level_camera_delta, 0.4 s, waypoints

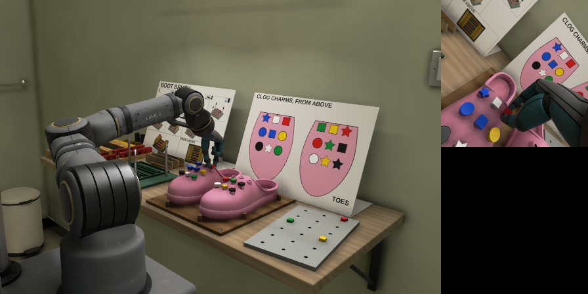R -15 323 1101, 0 100 0, 69 0 73, 4, tips 13 27 104, 13 49 106, 6 38 53. Base. Camera 420, 1 24 97, 100 -3 0

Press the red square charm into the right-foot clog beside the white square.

R499504499500500500496t501509498i501491497m500500500 B500500500
